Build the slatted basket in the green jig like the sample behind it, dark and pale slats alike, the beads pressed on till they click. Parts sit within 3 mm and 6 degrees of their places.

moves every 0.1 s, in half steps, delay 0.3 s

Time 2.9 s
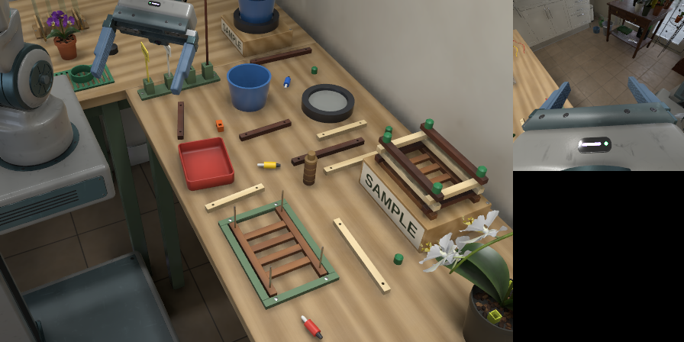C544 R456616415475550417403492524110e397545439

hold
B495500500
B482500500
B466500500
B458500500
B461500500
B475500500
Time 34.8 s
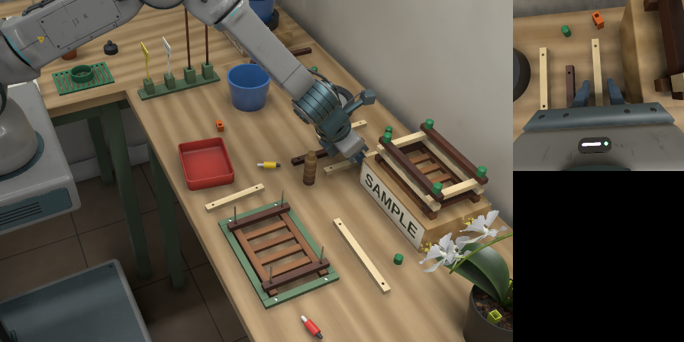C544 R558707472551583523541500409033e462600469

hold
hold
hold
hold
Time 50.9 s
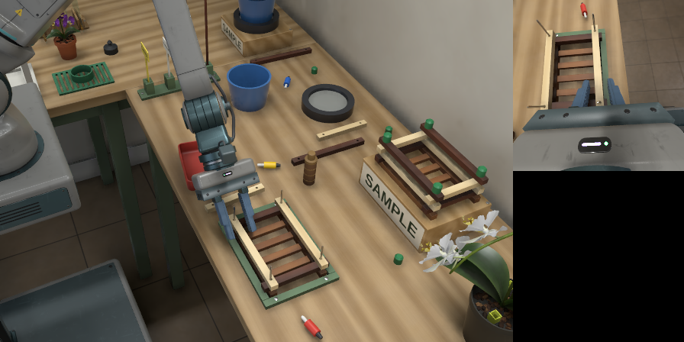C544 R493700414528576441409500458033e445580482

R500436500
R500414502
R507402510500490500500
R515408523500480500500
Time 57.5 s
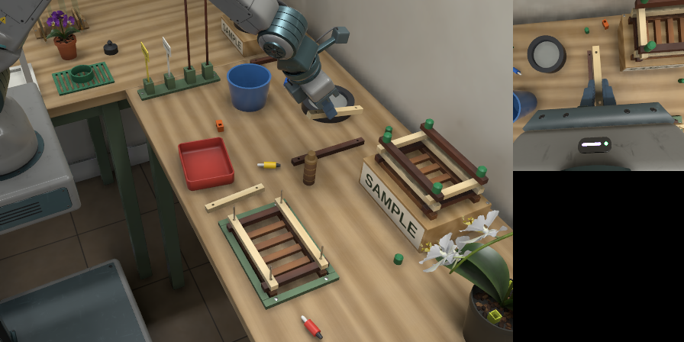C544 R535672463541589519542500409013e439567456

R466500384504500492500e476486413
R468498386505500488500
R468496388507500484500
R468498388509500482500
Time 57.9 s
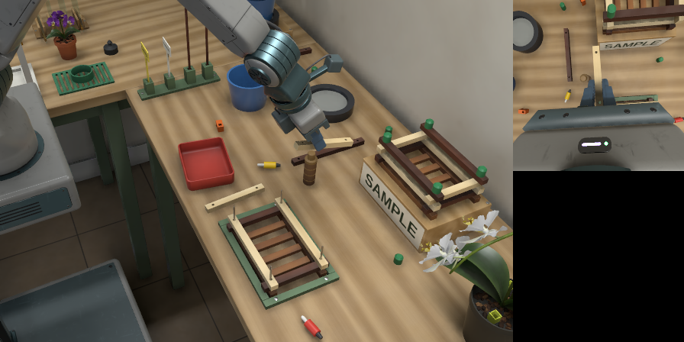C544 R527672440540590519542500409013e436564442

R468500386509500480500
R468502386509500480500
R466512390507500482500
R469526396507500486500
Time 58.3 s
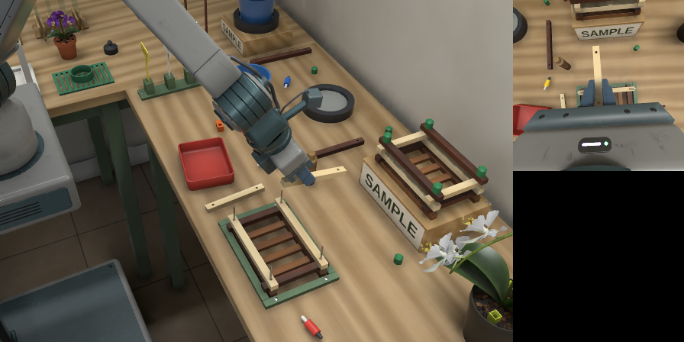C544 R521671418550584523542500409013e429563424

R476546423
R486558451502500496500
R493552480e508532458
R497538490e504522470
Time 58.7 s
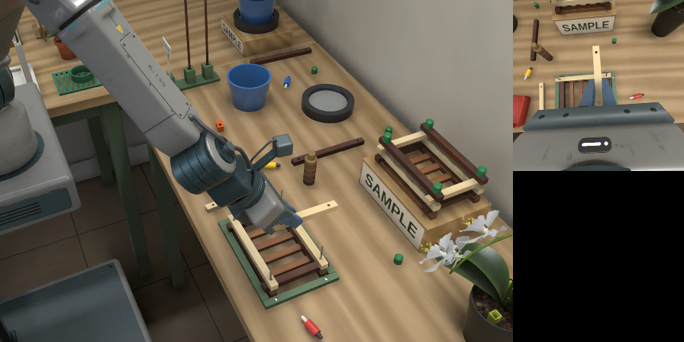C544 R515675396559576527542500409013e426568408

R498522496
R500512500
hold
R500502500
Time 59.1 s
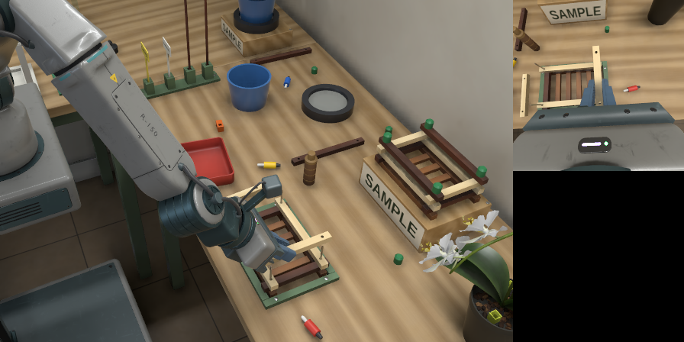C544 R513684392560575528542500409013e427573401

hold
R500500500
hold
hold
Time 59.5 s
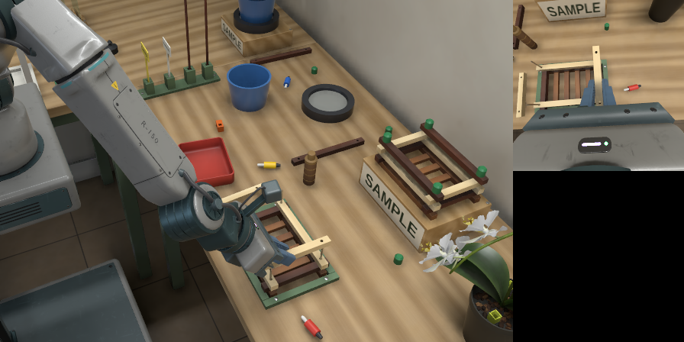C544 R513685392560575528542500409013e427573401

R502502504
R504504506
R506506508500498500500
R506506508
R504508506
R502510504
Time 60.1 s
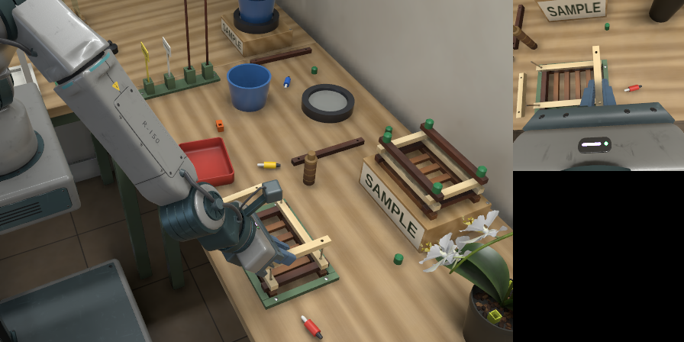C544 R514686392560575528542500409013e428574401

R502512502
R500512500
R500510500
R500506500
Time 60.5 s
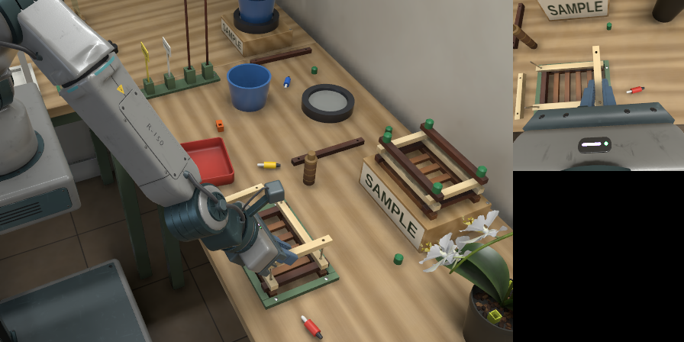C544 R515687394559575528543500410013e429575400

R500504500
hold
hold
hold
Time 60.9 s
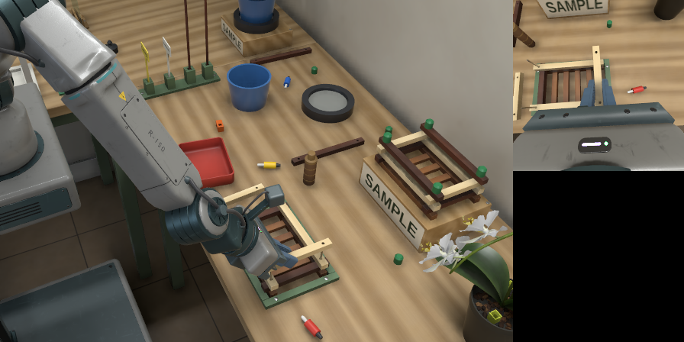C544 R515689394559575528543500410013e429576399

R500506500
R500516500
R500528498
R500532498
R500528500
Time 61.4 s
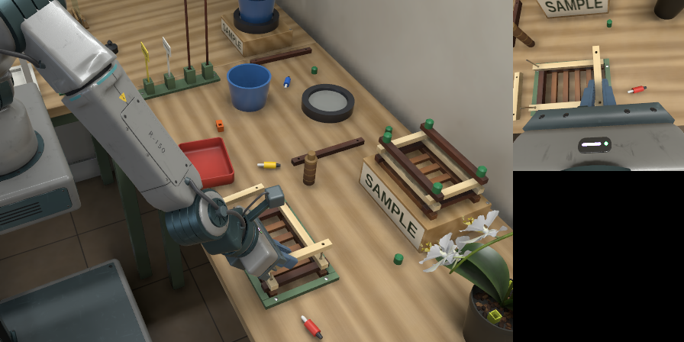C544 R515690394559575528543500410013e430577398

R500518500
hold
R500502500500500500520
hold
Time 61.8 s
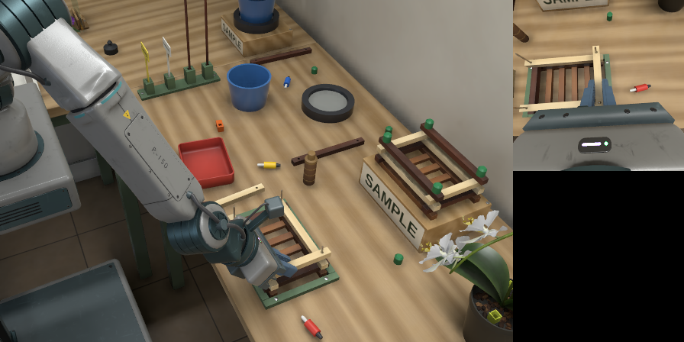C544 R515696393559575528543500410013e431581395

hold
hold
hold
R500500500
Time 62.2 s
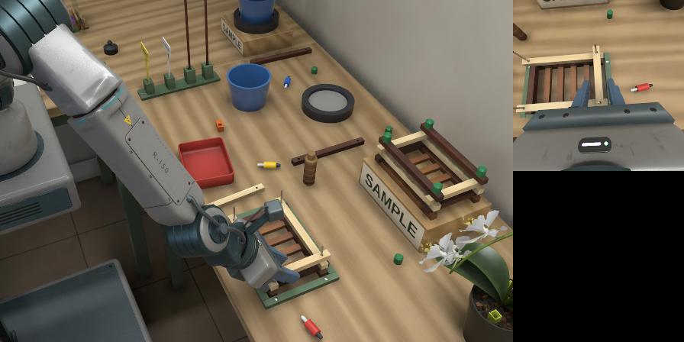C544 R515697393559575528543500410033e431581395

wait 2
R500486500
R500468500
R500444502
R496434506
R487440519498500502500
R476460543
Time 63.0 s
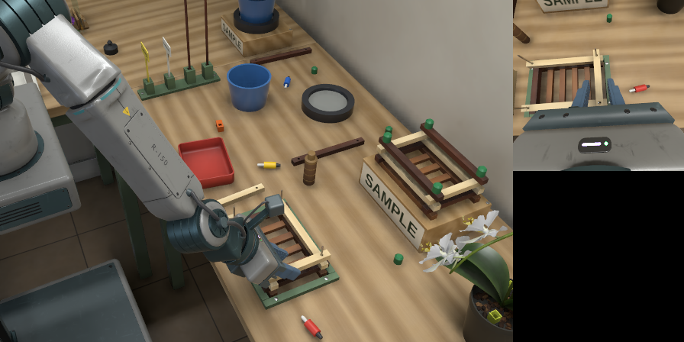C544 R515691393559575528543500410033e430577399

R460482568498498504500
R449496588498496506500e469464526
R443502597498496506500e470466529
R441504599498496506500e472468529
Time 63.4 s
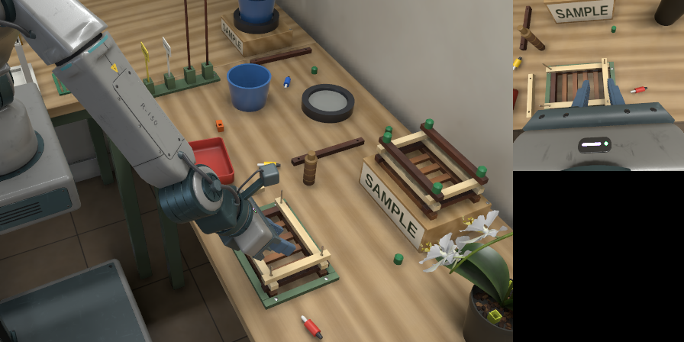C544 R510682401558576527543500410033e425568406

R441506601498496508500e476472531
R443508599498496508500e480476529
R447514591498496506500e492484532
R452522582498496506500e508490536
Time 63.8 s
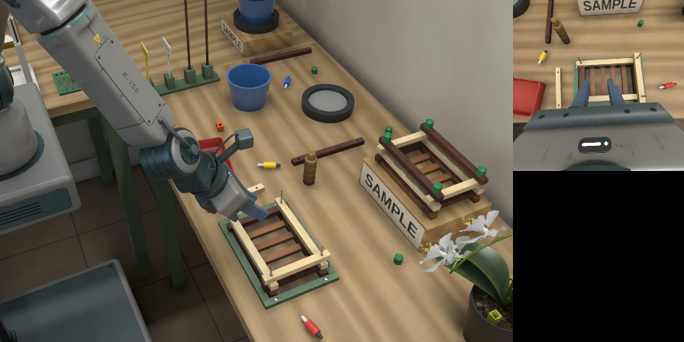C544 R498683421554580527545500411033e419562412

R460534568498496504500
R469542554498498504500
R482538533e542510536
R493526514500498502500e533510526
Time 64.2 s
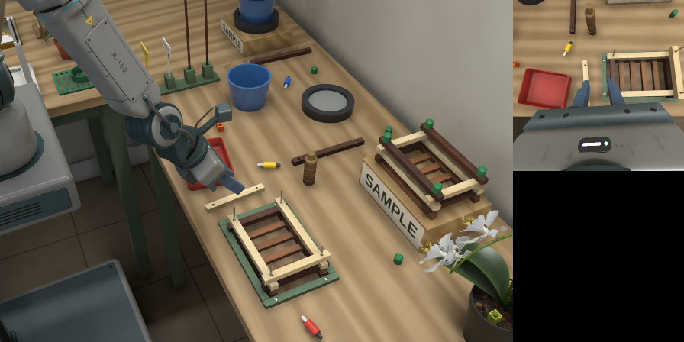C544 R488687437550582527548500412033e420559419

R498516502e521508515
R500508500e511506513
R500504502e507502512
Re503500512
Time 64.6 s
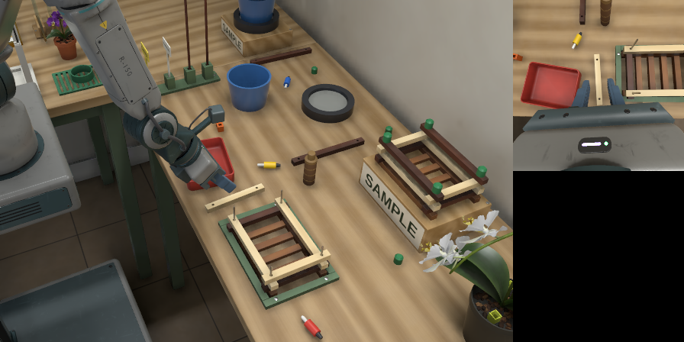C544 R486693441549583527549500413033e427561425

hold
hold
hold
R502510502
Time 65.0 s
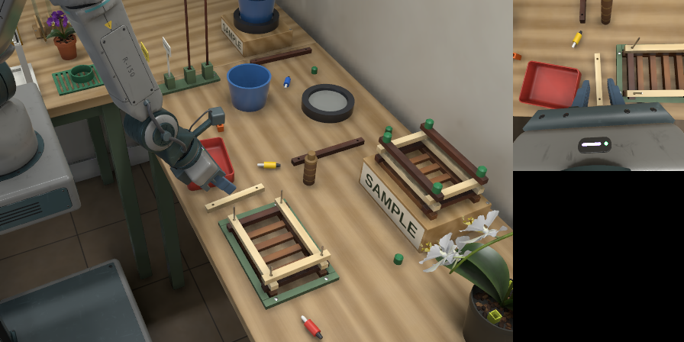C544 R486693442549583527549500413033e428561427

R504522502500502500500e527514513
R504536504e543524524
R504542504500502500500e551530529
R502542504e547530524
R502534502e539526520
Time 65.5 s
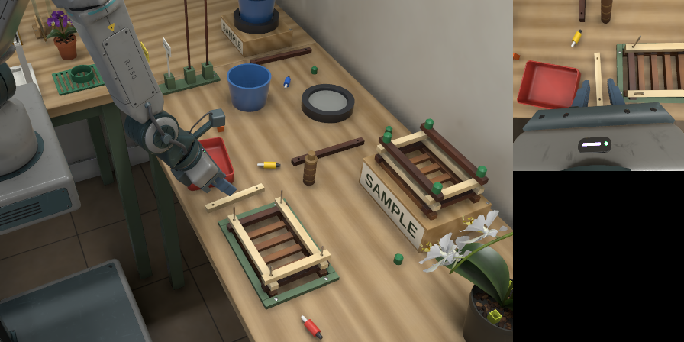C544 R486696442549583527548500412033e432564429

R500524500e527520517
R500518500e521516515
Re512510509
R500504502
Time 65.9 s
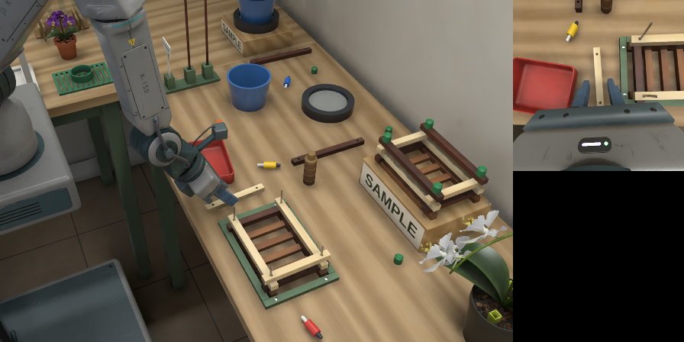C544 R487704442549583526547500412033e441569434

hold
hold
R500500500500500500467
hold
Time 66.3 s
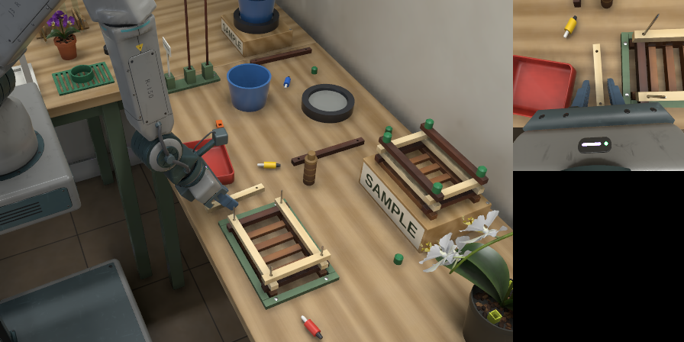C544 R487705443549583526547500412033e442570435

hold
hold
hold
hold
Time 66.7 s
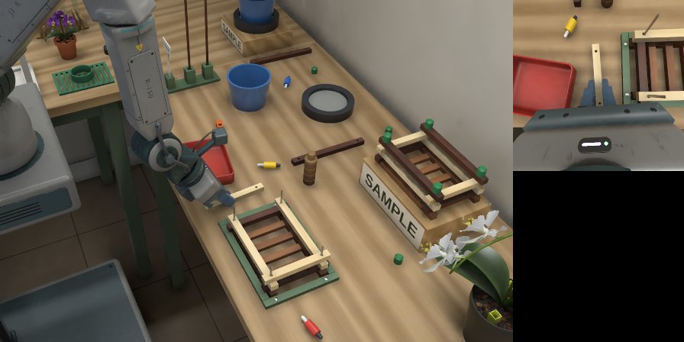C544 R487705443549583526547500412013e442570435

R500488500e491490512
R500472498e479478519
R506446492e455460512
R513428481500502500500
R526422463500506500500
R537430450500506500500
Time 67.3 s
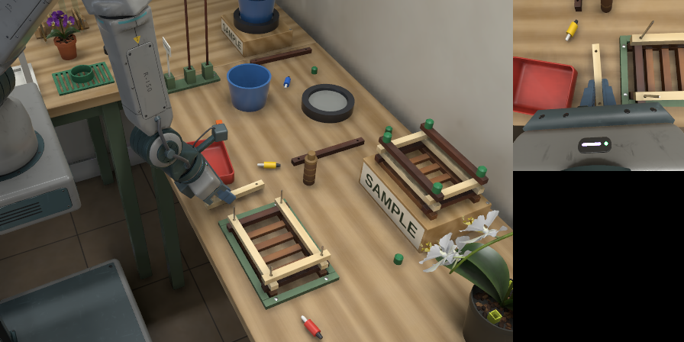C544 R487700442549583526547500412013e438566437

R543442444500506500500
R541452448500504500500
R530470461500504500500
R521490473
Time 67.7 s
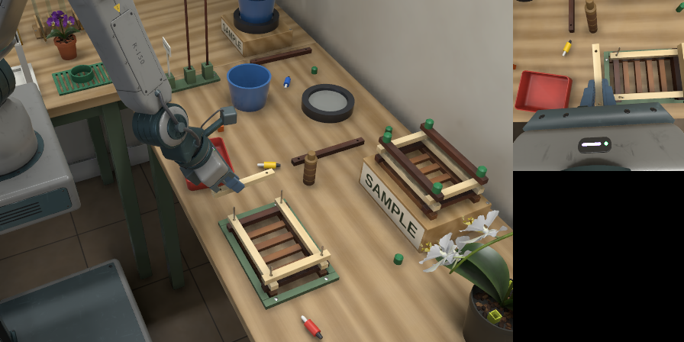C544 R494686433550583525544500410013e427559433

R513508485500502500500
R506516492
R502512500
R500506502
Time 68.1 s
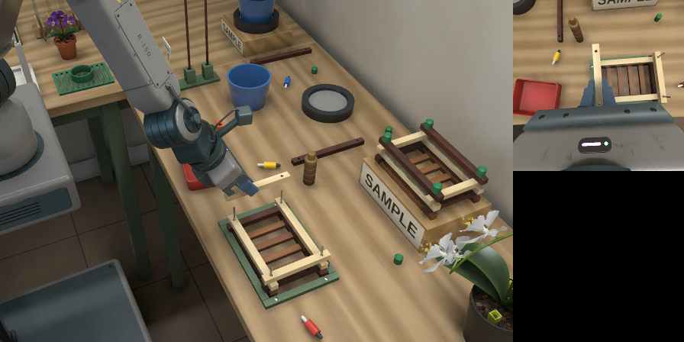C544 R499683427550583524542500409013e426559432

hold
hold
hold
R498508500
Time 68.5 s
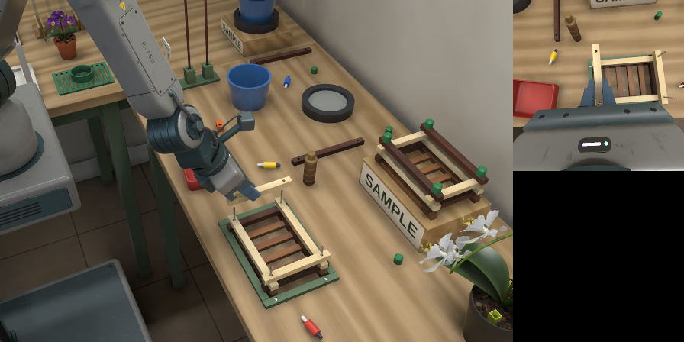C544 R499685427551583524542500409013e428560431

R498514500
R498516500
R500512500
R498512500
R500512500
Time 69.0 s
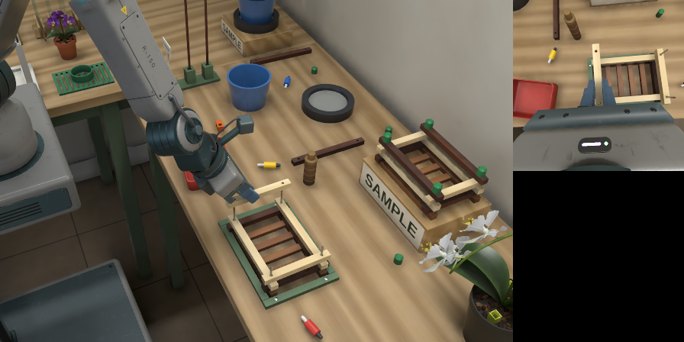C544 R499687427550583524542500409013e429561430

R500512500
hold
R500502500
hold
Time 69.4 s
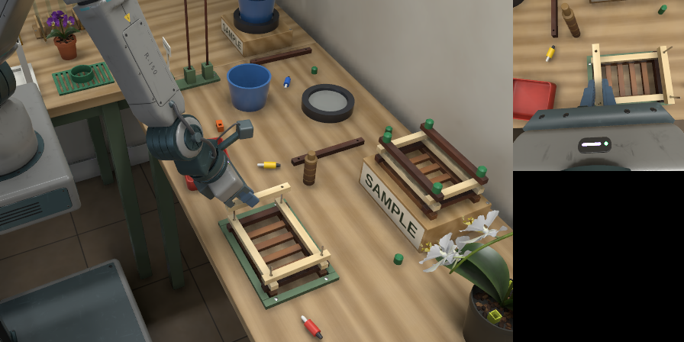C544 R498689427550583524542500409013e431562430

hold
R500508500
R500518500
R500528500
R500532500
R500528500
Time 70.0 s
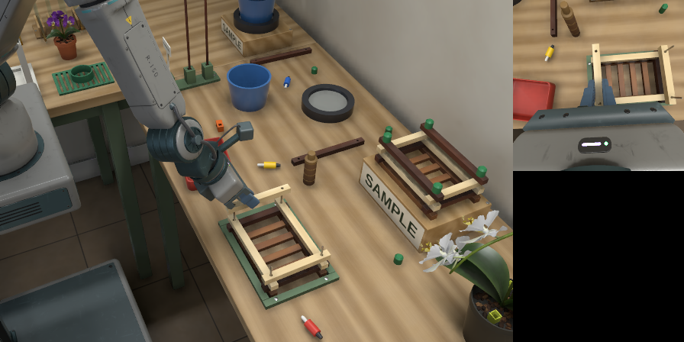C544 R498691427551583523542500409013e432563429

R500520500
R500510500
R500504500500500500520
hold
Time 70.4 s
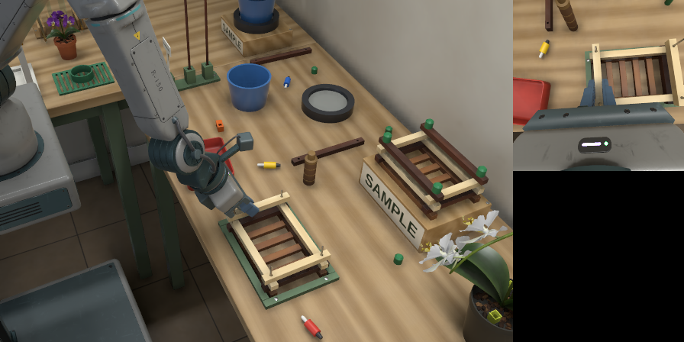C544 R498696427551583523542500409013e437567429

hold
hold
hold
hold
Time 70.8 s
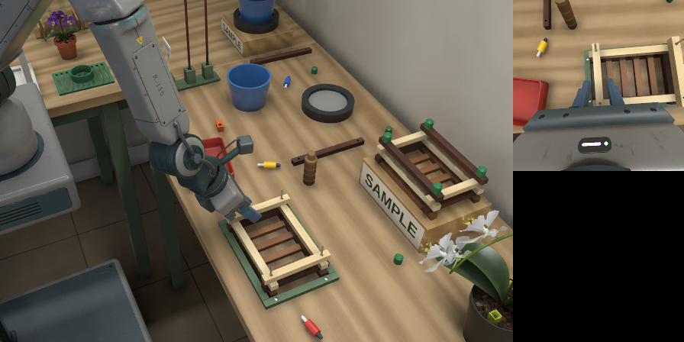C544 R499697427551583523542500409033e437567428

R500484500500500500515
R498464500
R498432502
R500408502
R502390504
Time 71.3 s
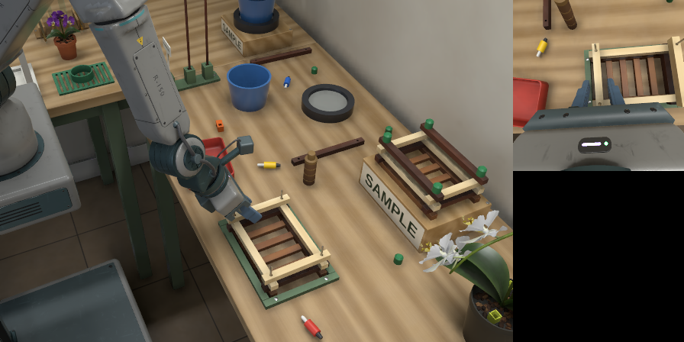C544 R499695427551583523542500409046e435565429

R505388510
R517398527
R528418547500502500500
R542450572502504500500
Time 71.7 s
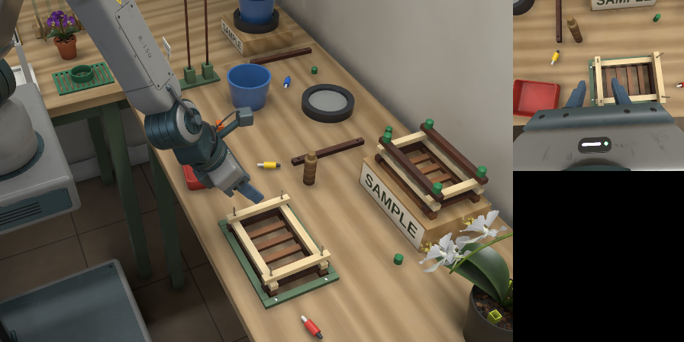C544 R499677428551583523542500409048e420555435

R553478591502510498500
R561496601502516496500
R563498605502524494500
R563496605502526492500
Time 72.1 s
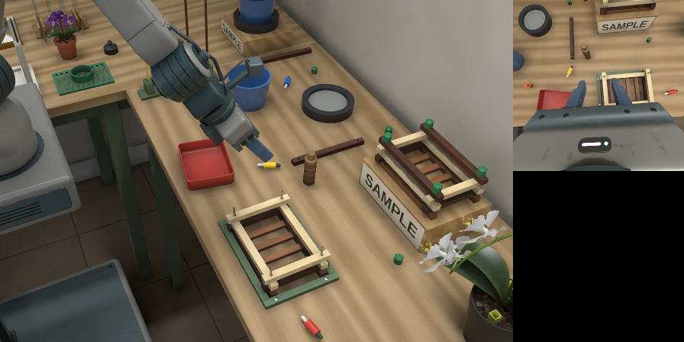C544 R505662438551583523541500409048e415552443

R563500603502528492500
R559508595502526494500
R552522585502526494500
R539548562502524494500
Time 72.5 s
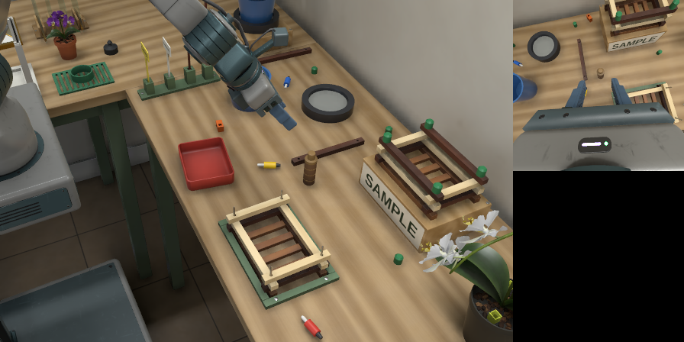C544 R518662459557581515526500403048e421554454

R524572537500522494500e565538481
R515584513500522494500e573542450
R510582507502520494500
R506572506502516496500
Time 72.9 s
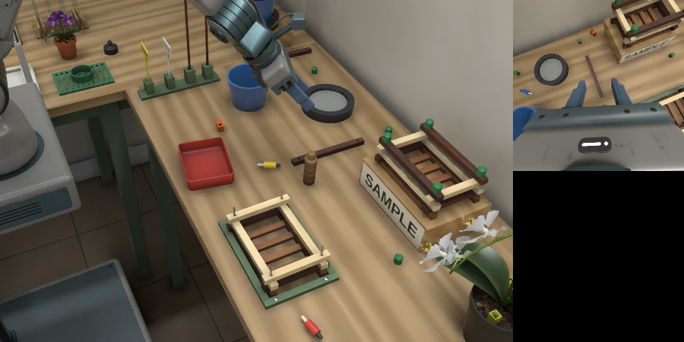C544 R527669474562578505508500400048e431561463

R502560504500512496500
R502548500500508496500
R500542500500506498500
R500530498500504500500
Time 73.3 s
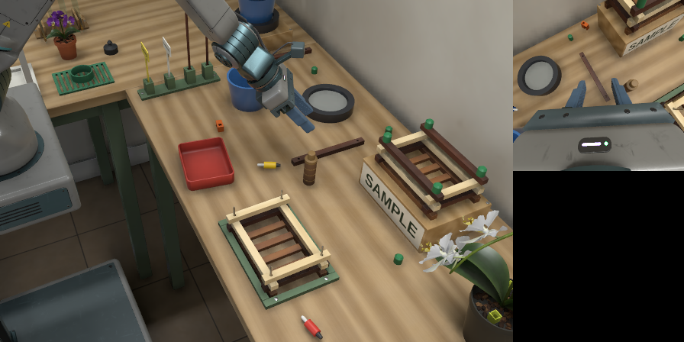C544 R529685476564577497495500400048e443570458

R500518500500504500500
hold
R500502500
hold
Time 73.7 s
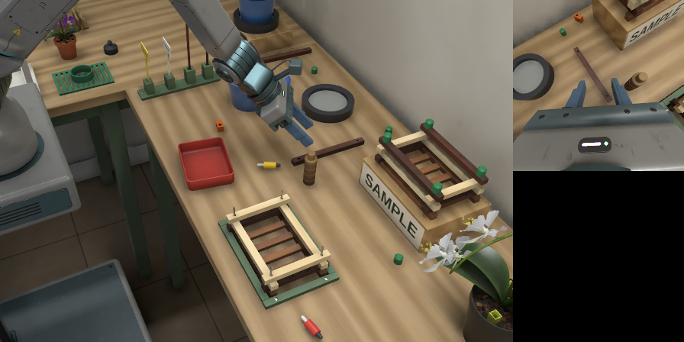C544 R529693476565576494491500400048e447574457

hold
R504510498
R508522496
R512538497500502500500
R514548497500504500500
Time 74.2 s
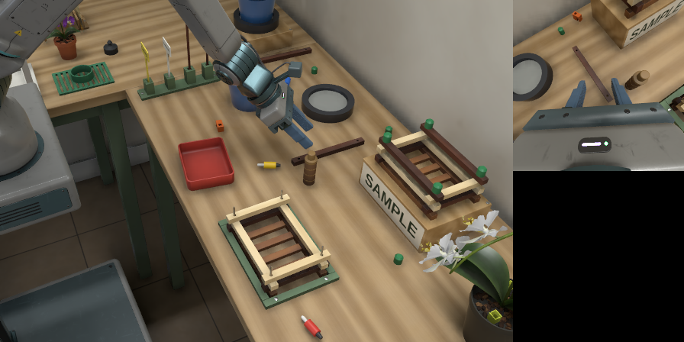C544 R529693476565576494490500400048e448575457

R510546499
R504538498
R502526498
R500520498
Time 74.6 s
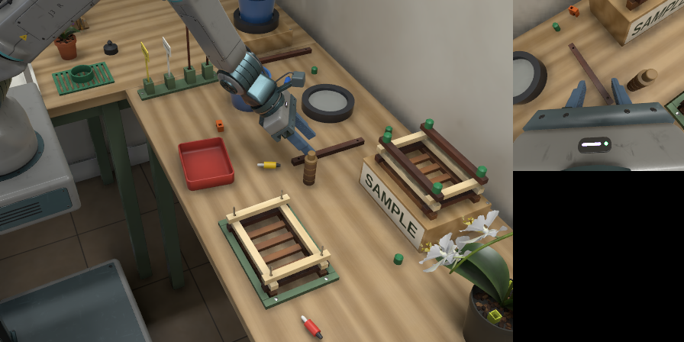C544 R531701475565576493489500401048e454582457

R500510500
R500504500
hold
R500502500
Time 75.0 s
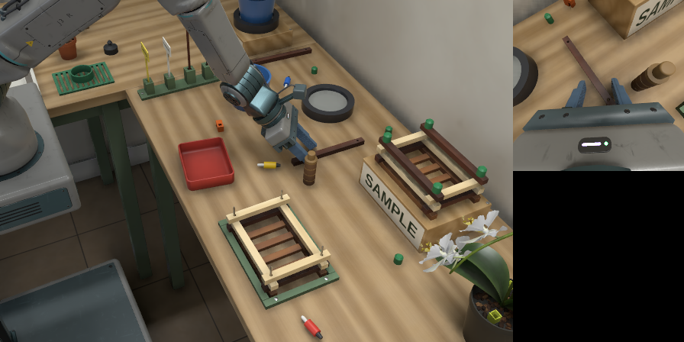C544 R532706475565576493488500401048e456585456

hold
R500502500500500500460
R500502500500500500460
R500502500500500500460
hold
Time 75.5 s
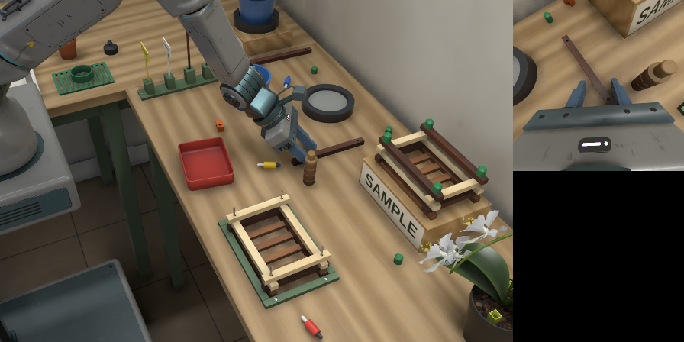C544 R532706475565575493488500401041e456585456

hold
hold
hold
hold
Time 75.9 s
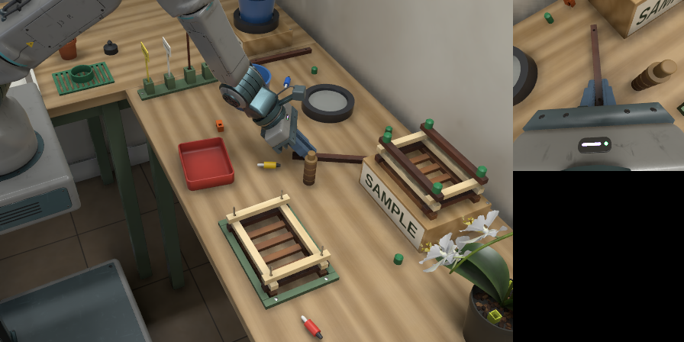C544 R532706475565575493489500401013e456585456

R500488500
R500470500
R498438500
R494414500
R490394497
R482390497
